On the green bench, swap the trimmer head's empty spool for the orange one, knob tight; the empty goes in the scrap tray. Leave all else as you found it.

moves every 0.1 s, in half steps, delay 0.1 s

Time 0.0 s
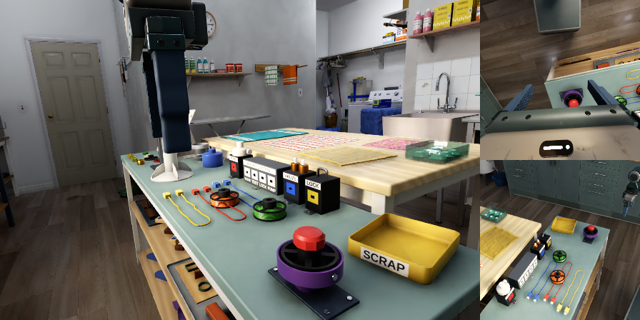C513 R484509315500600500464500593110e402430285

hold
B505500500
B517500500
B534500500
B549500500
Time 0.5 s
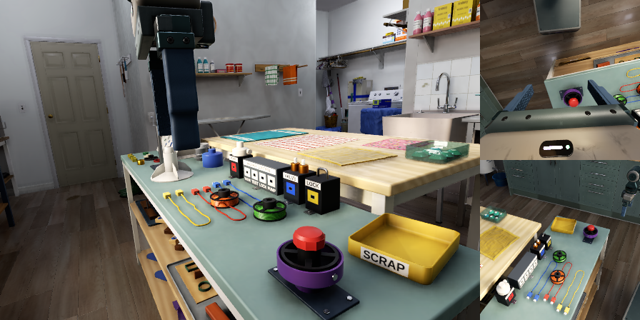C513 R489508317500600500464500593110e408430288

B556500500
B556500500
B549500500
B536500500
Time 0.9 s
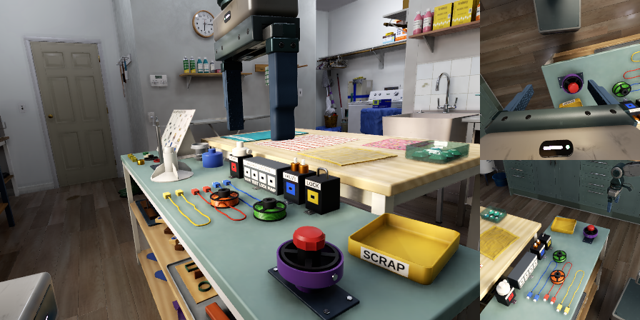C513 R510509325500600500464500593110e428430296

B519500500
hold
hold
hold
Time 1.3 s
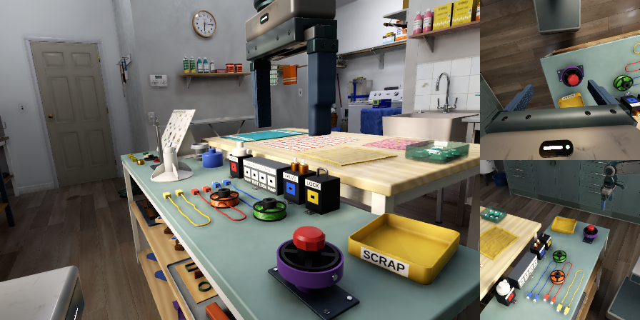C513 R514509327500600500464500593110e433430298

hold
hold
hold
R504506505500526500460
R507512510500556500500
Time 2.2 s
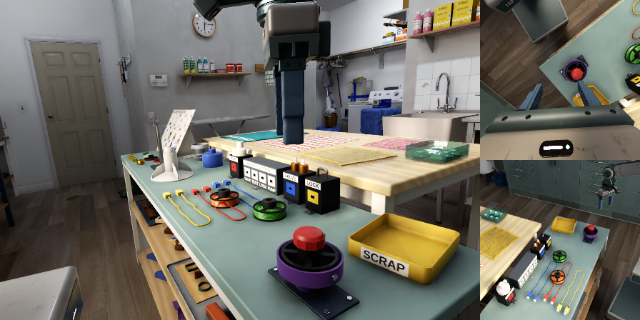C513 R516513330500600500523500597070e437430300

R516534527502604499500
R518536526500604500500
R518538528500606500500
R518538528500606500500
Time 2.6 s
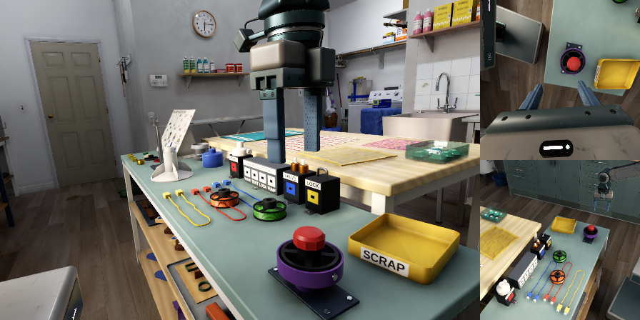C513 R520520336500600500582500557070e443432304

R515536525502606499500
R512534521502606499500
R512532520500606500500
R509530518500604500500
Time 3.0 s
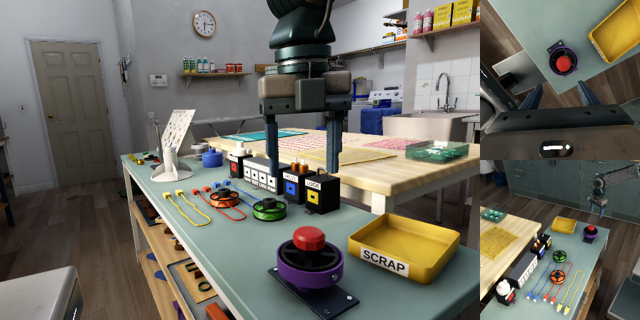C513 R523527341500600500599500485070e447434309

R510528514500604500500
R507524510502602499500
R507522509500582500500
R504522507500558500500
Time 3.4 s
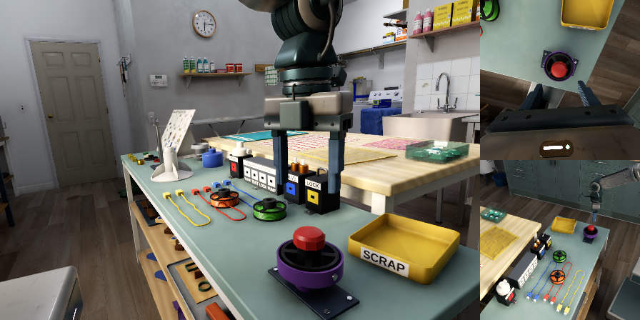C513 R525533344500600500565500424070e450436314

R504520505500532500500
R501516504
R501512502
R500508500
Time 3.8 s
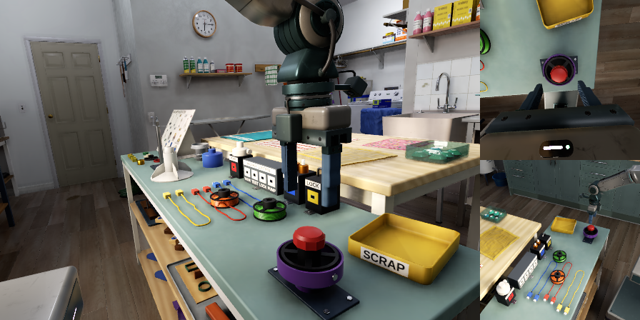C513 R525537345500600500549500413070e451437316

hold
R500502500
hold
R500500500
hold
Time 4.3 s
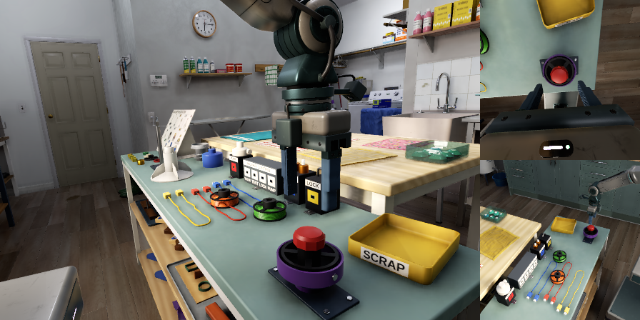C513 R525538345500600500549500413070e452437316

hold
R502528501501518502493e502510531
R503556503501536502500e503524570
R504572505501544502500e500536598
R501566502500542500500e498538596
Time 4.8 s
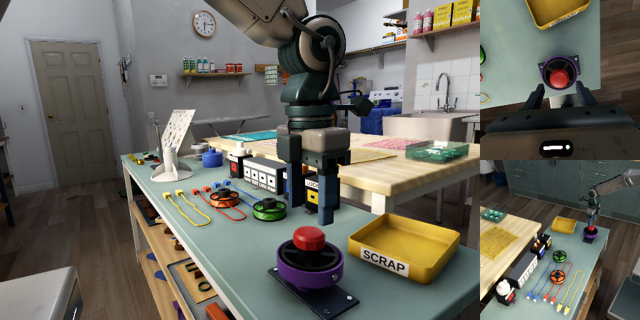C513 R526547346499600500531500405063e452441328

R501552498499526498500e499532569
R502536499499510498500e503522539
R501518498
R499506498
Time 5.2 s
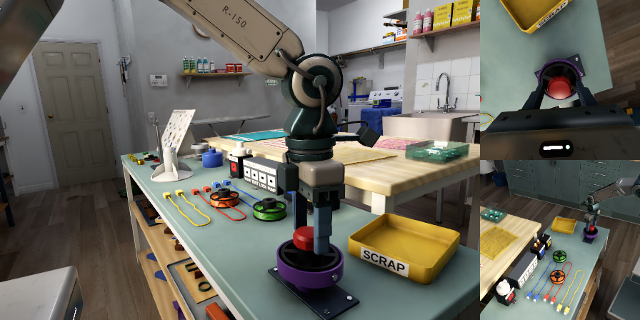C513 R526555345500600500520500402063e453446337

hold
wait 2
R500500500500500500460
R500500500500500500460
R500500500500500500460
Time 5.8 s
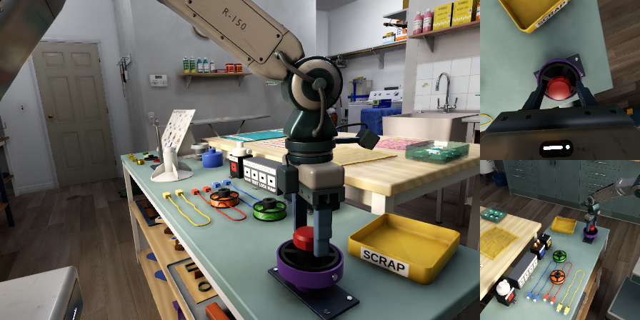C513 R526555346501600500520500402047e452446337

R501500498500500500490
R501500498500476500490e498502507
R501498498500432500490
R499498498500396500500
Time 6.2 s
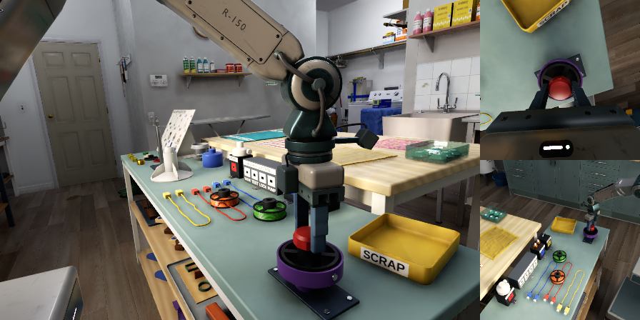C513 R526555346500600500531500405045e453446337

R499498498499382498500
R501498498499380498500
R501498498499380498500
R501498498501380498500
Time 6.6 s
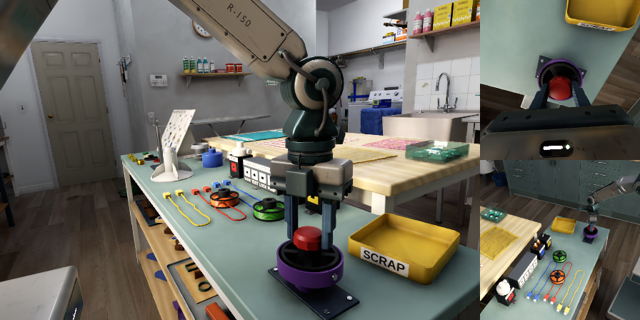C513 R525555346499600500590501457045e456444331

R501498498501380498500
R501496498501380498500
R502496499501380498500
R502496499503380497500
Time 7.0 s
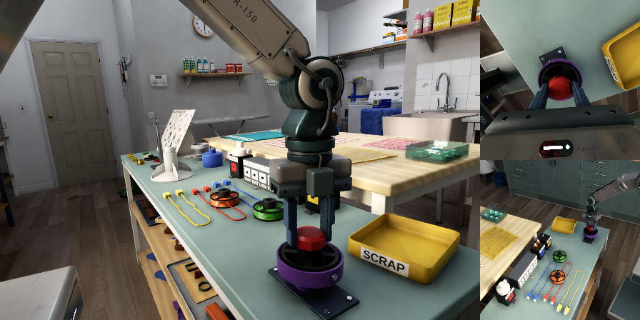C513 R525555346499600499592501539045e458442325

R502496499503380497500
R502496499504382499500
R502496499504382499500
R502496499504380499500
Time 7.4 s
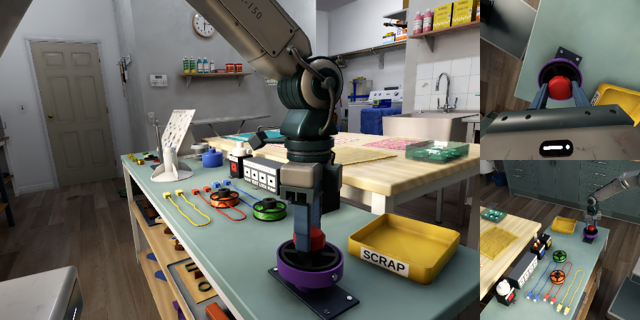C513 R525555346499600499533501594045e460442320

R502496501502380499500
R502496501502380499500
R502496501502382501500
R502496501502382501500
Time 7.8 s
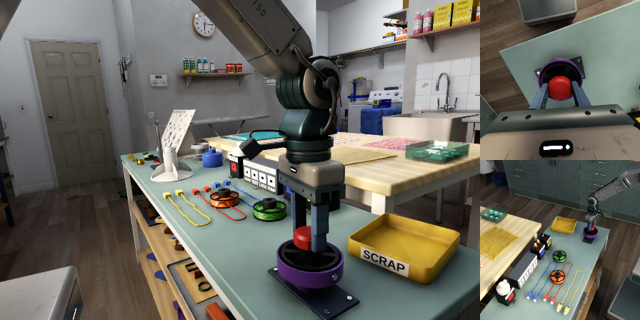C513 R525555345500600499452501588045e463441315

R502496501502380501500
R502496501501380502500
R502496501501380502500
R501496502501382502500
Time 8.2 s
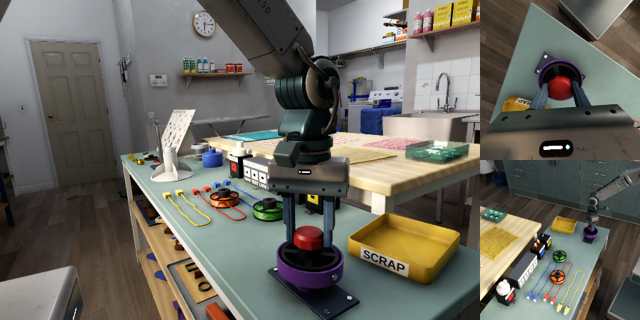C513 R525555345501600499403501523045e465441309

R501496504501380502500
R501496504499380502500
R501496504498380501500
R501496504498382501500
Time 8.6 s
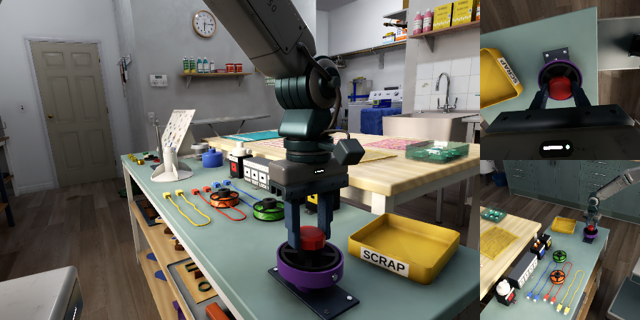C513 R526555345501600500418501443045e468442304

R501496502498382501500
R499496502498380501500
R499496502498380501500
R499496502498406501500
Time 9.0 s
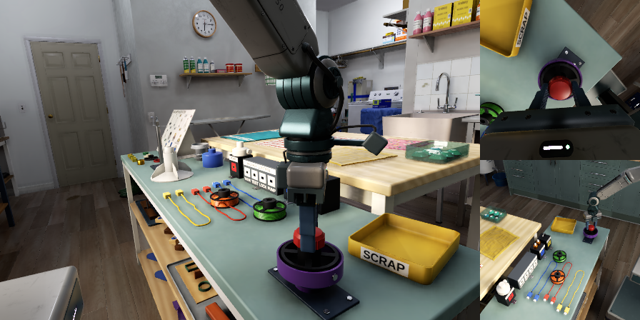C513 R526555345500600501487501401045e471443298

R499496502498450499500
hold
hold
R499496502498500499516
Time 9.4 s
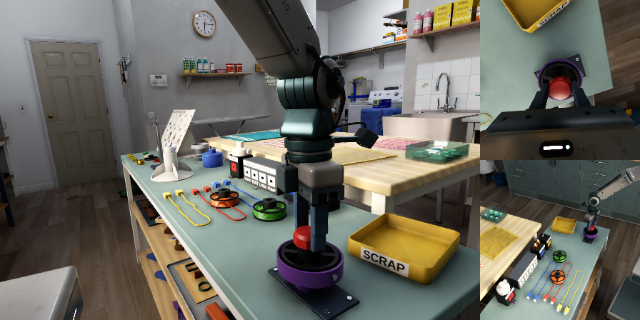C513 R526555346500600501520501402045e472444297

hold
hold
hold
R499502498500510500500
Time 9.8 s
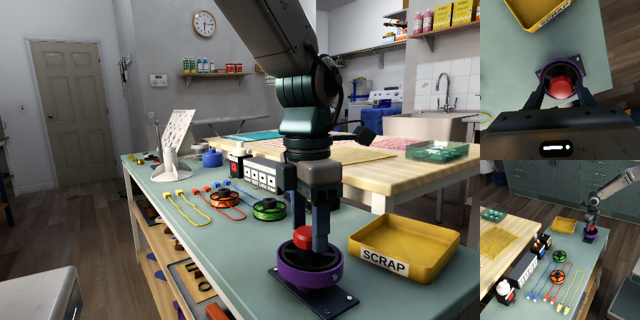C513 R525554346501600500520500402061e472444297

R500500500500548500500
R500500500500590500500
R500498500500614500500
R500498500500618500500
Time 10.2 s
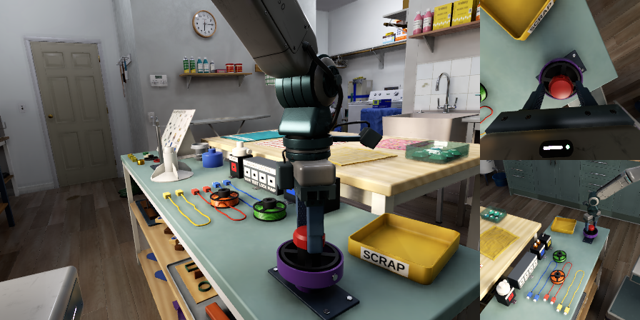C513 R525555346500600500479500402061e470443301

R500498500500618500500
R500500500500620500500
R499500498500620500500
R499500498500618500500
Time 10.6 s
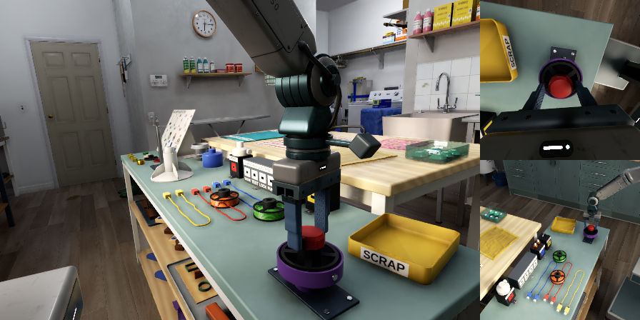C513 R526554346500600499413500450061e467442306

R500500500502618499500
R500500500502620499500
R500500500500620500500
R500500500501618502500
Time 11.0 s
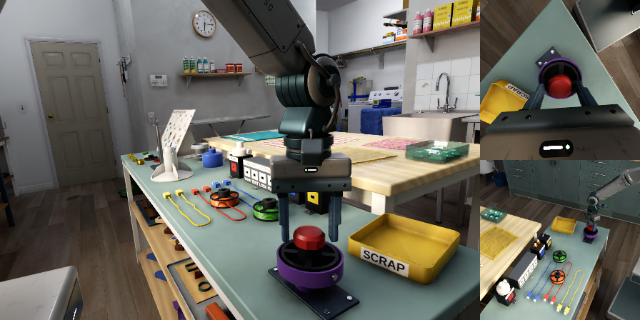C513 R525554346500600500405500531061e464441311

R500500500501618502500
R499498498500618500500
R500498500500618500500
R500500500500620500500
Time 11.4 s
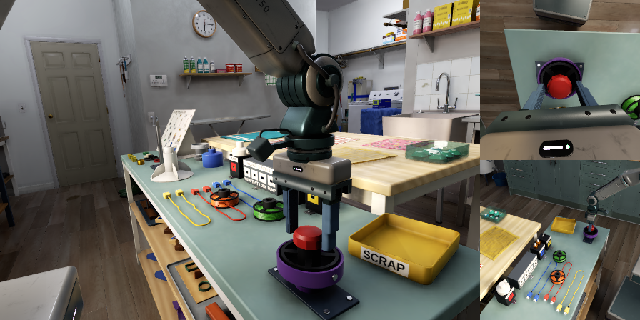C513 R525554346500600500459500591061e462441315

R502500499501620502500
R500500500501618502500
R500500500500618500500
R500502500500618500500
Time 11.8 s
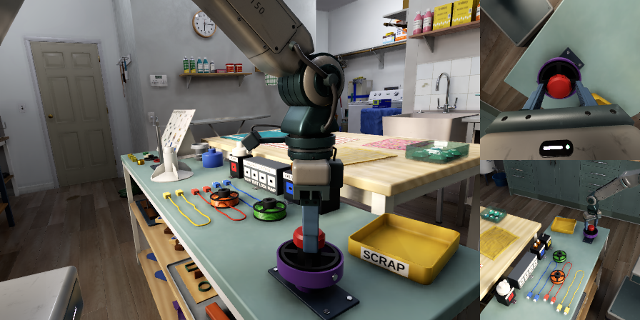C513 R526554346499600500541500591061e460441320

R500500500500620500500
R499500498501620502500
R500500500501618502500
R500500500500618500500
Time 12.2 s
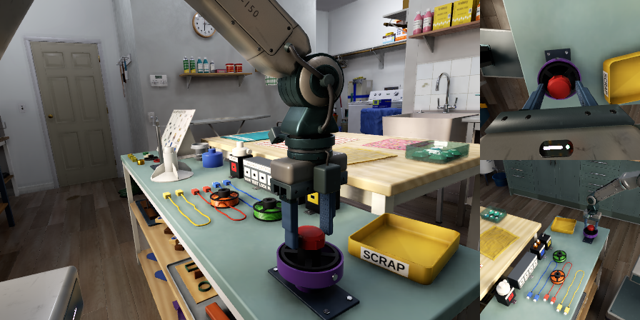C513 R525554346500600501595500530061e457442325

R500500500500618500500
R500500500500620500500
R500500500501620502500
R500500500501618502500
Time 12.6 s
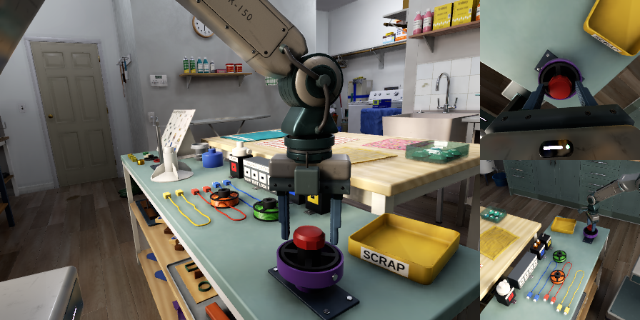C513 R526554346500600501586500449061e454444331

R499500498499618502500
R499502498499612502500e480522555
R500500500500572500500
R501500502499528498500
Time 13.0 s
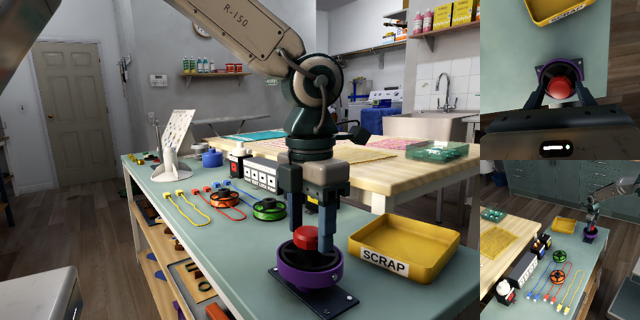C513 R526554346500600500525500403061e451447340

hold
R501500498500500500500
R500500500500500500460
R499500498500500500460
